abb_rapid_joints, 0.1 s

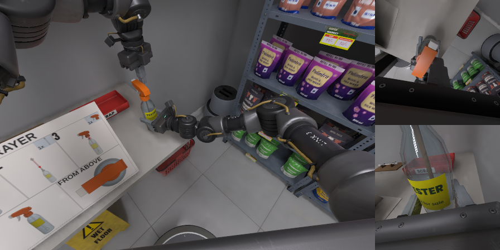R joints 70 11 -114 81 24 -16 -104, 624 124 77, 55 82 -17, 83 -56 1, 57. L joints 117 -4 -135 55 -66 49 23, 652 112 240, -1 0 -100, 82 -57 0, 0. Torso joints 761. Base. Camera 127 -7 592, 63 -6 -77, -10 -100 0
T_ROB_R: MoveAbsJ [69.7,11.5,-114.0,81.4,24.4,-16.0,-103.9], vmax, fine, tool0;
T_ROB_R: g_MoveTo 56.7;
T_ROB_L: MoveAbsJ [117.2,-3.9,-135.2,54.6,-66.2,49.1,22.8], vmax, fine, tool0;
T_ROB_L: g_MoveTo 0.0;
Set_torso [761.4];
Set_base [0.0,0.0,0.0];

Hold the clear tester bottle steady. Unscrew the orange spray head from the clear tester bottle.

T_ROB_R: MoveAbsJ [69.4,11.6,-114.0,81.4,24.8,-15.9,-104.0], vmax, fine, tool0;
T_ROB_R: g_MoveTo 46.0;
T_ROB_L: MoveAbsJ [120.2,-1.4,-133.7,59.5,-66.6,48.0,21.0], vmax, fine, tool0;
T_ROB_L: g_MoveTo 28.0;
